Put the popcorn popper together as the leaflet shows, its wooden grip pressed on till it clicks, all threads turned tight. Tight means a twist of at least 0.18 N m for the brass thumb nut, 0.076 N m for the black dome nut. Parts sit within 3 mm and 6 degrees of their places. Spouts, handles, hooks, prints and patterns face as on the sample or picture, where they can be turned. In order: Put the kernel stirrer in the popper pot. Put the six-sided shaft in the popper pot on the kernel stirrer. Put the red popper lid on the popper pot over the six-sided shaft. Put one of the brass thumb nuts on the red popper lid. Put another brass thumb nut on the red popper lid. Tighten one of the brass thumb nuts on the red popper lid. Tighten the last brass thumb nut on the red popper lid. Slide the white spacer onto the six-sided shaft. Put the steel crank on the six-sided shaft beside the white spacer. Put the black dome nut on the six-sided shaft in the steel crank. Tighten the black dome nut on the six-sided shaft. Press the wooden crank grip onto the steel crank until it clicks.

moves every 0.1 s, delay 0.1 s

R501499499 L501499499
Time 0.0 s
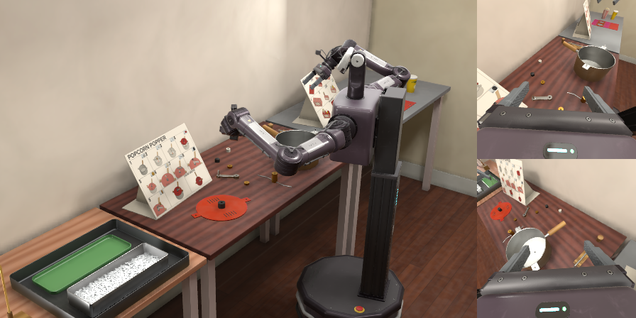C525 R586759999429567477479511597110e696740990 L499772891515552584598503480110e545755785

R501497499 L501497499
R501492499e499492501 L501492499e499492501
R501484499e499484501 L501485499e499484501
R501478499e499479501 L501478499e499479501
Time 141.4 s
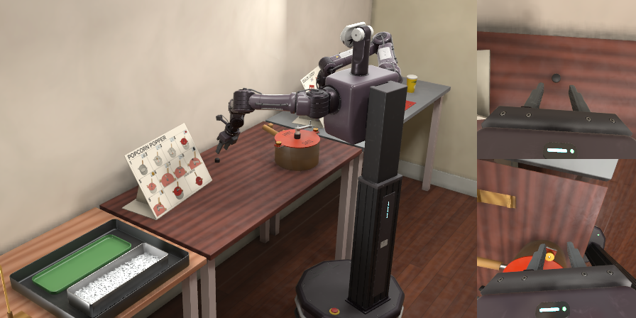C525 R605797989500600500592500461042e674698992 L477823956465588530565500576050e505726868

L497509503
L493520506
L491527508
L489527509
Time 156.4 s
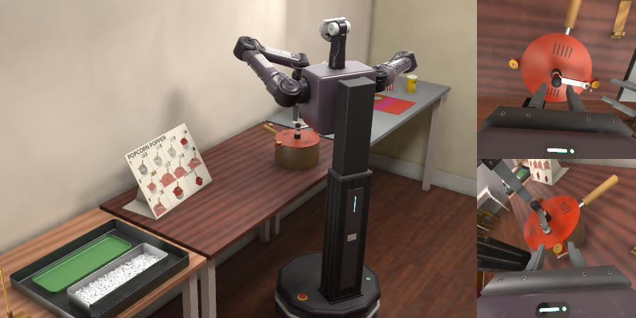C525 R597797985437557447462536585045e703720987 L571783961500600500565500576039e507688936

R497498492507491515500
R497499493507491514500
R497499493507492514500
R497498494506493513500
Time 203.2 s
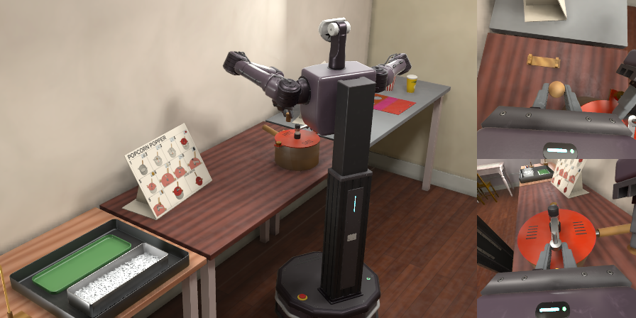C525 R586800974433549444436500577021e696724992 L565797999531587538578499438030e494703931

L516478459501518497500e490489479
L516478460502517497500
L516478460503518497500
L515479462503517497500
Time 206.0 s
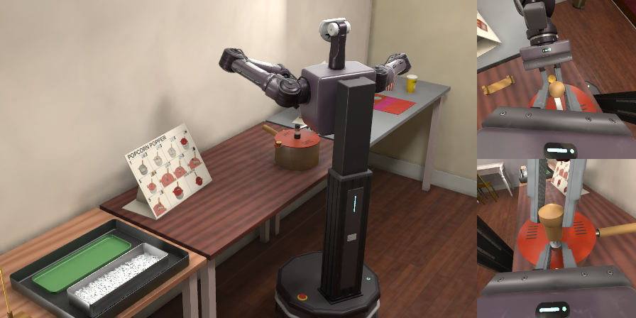C525 R586800974433549444436500577021e696724992 L588783975554581520536499407030e491698923

L500505498
L500510498
L500510499
L500508499
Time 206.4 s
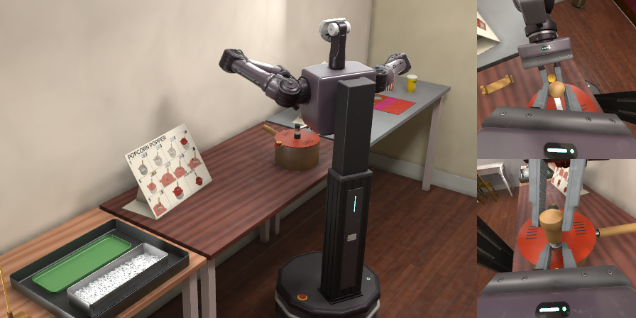C525 R586800974433549445436500577021e696724992 L588786974554581520536499407030e491699924

hold
L499501499
hold
hold
R500498499 L500501499
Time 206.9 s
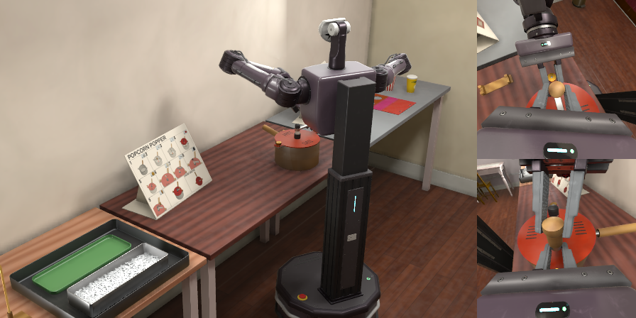C525 R586800974433549445436500577021e696724992 L588788975554581520536499407030e491700925

R500497499 L500503499
R499496498 L500504498
R499495498 L499506498
R499493498 L499507498
R499492499 L499508498
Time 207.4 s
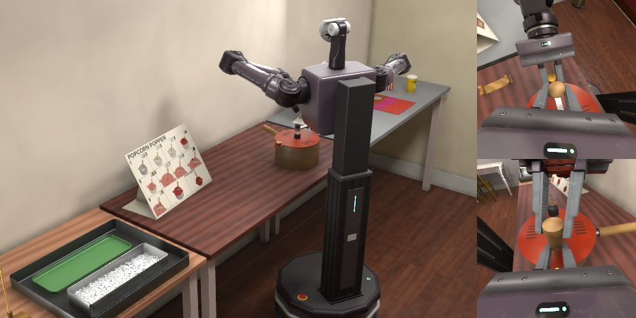C525 R586800974433550445437500577021e697724992 L588788975555581521536500407030e491701925

L499509499
R499491498 L499510498
L499511498
hold
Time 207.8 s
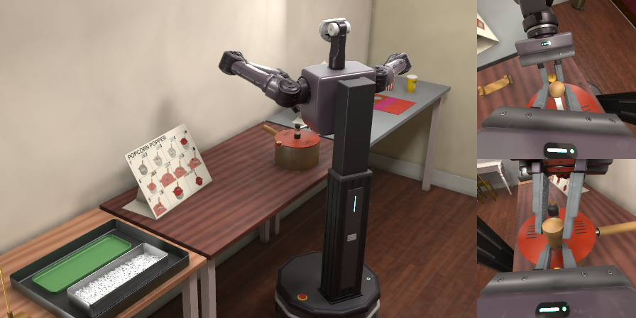C525 R586800974434551445437501577021e697723992 L588788975556580521535499406030e490701924

R498490498 L499512498
hold
hold
R498491498 L499509498
R498493498 L499506498
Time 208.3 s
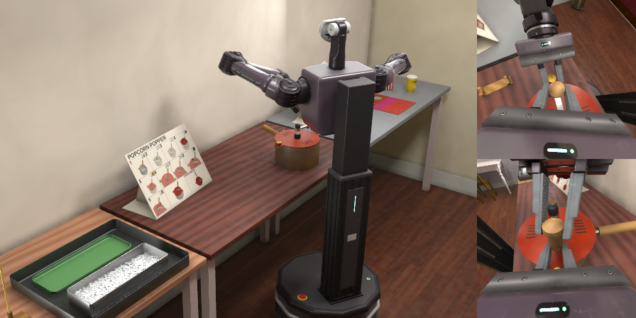C525 R586800974434551445437501577021e697723992 L588789975556580521535499406030e490702924

R499495498 L499504498
R499497498 L499502498
R500499498 L500501498
R500500498 L500499498
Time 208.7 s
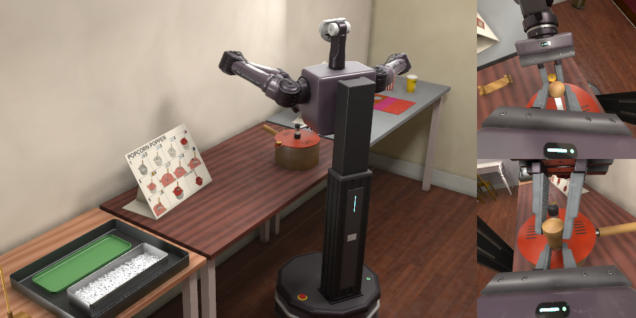C525 R586800974433550445436500577021e696724992 L588788975555581521536499407030e490701924

hold
R500501499 L499498499
hold
hold
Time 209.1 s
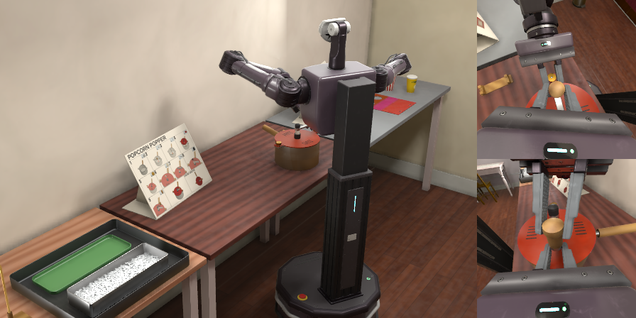C525 R586800974433549444436500577021e697724992 L588788975554581521536500407030e491701925

R500502499499500501500 L500500499499500501500
R500503499498500502500 L500502499498500502500
hold
R501501498500500500527 L500500498500500501528
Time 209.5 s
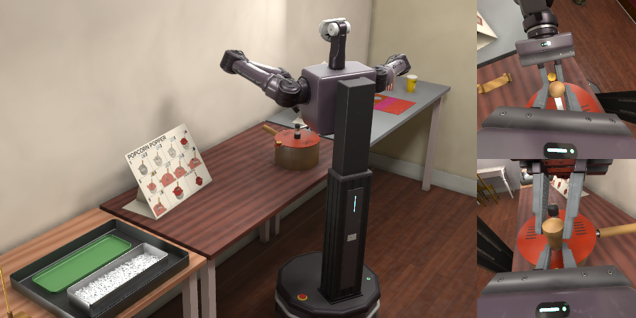C525 R586801974432547443436500577021e696725992 L588789975553583519536498407030e492701926

R500500498
hold
hold
hold
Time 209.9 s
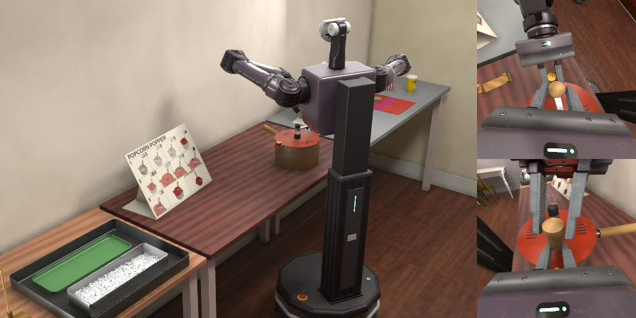C525 R586801973432547444436500577021e696725992 L588789975553583519536499407037e492700927

R500499499
hold
hold
hold
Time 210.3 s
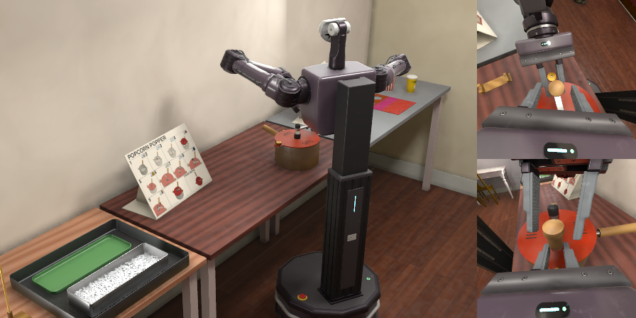C525 R586801973432547444436500577033e696725992 L588789975552583519536499407058e492700926

hold
R501499500 L499498499e501496500
R505494503 L497490498
R511487508 L496481497
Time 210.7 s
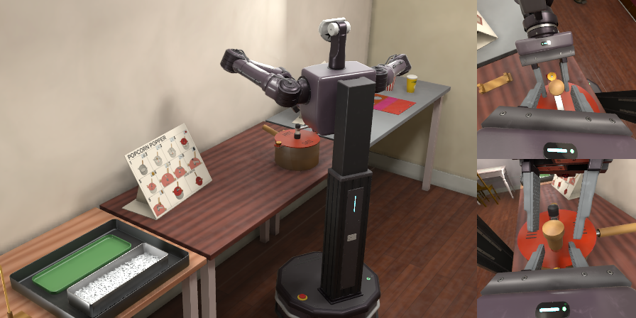C525 R586801974432547443436500577048e696725992 L588788975552583519536499407058e492700926

R516482512 L494474496
R519478515 L492468495
R520477515 L492467495
R519479515 L492469496
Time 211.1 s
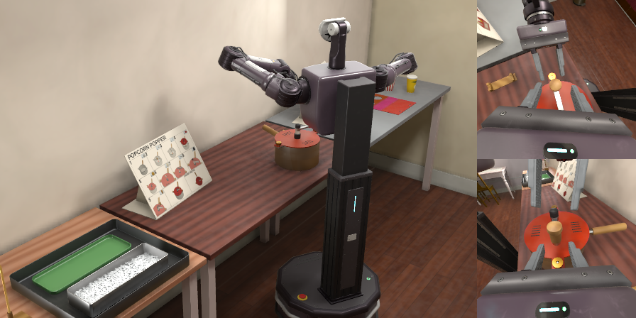C525 R594793980432547444436500577048e703721987 L585776973552583520536499407058e490695919

R515484512 L494475497
R510488508 L496483497e500492490
R505493503 L498492498
L499497499
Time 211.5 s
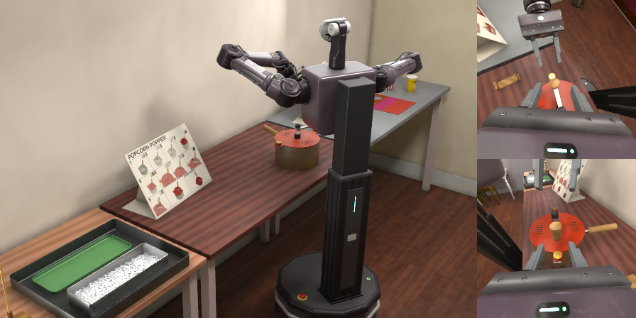C525 R600786985432547444436500577048e708719983 L583767972552583519536499407058e489691913

R500500499
hold
hold
hold
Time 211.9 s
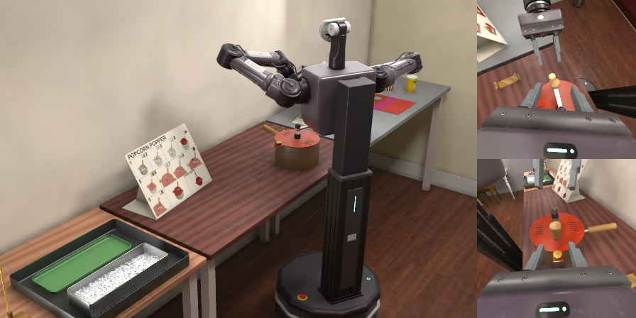C525 R600786985432547444436500577048e708719982 L582767973552583519536499407058e489690912

hold
hold
hold
hold
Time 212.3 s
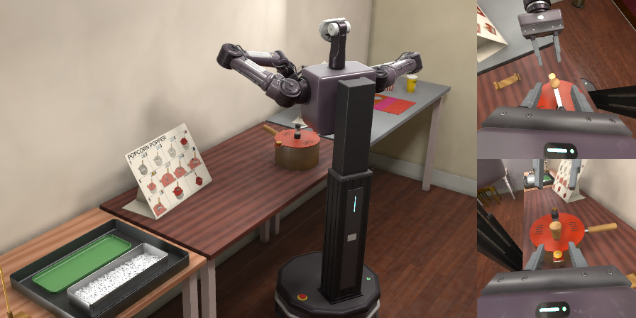C525 R600786985432547444436500577048e708719982 L583767973552583519536499407058e489690912

hold
hold
hold
hold
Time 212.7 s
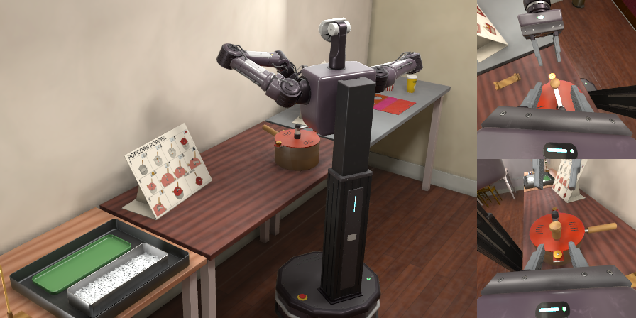C525 R600786985432547444436500577048e708719982 L582767973552583519536499407058e489690912

done
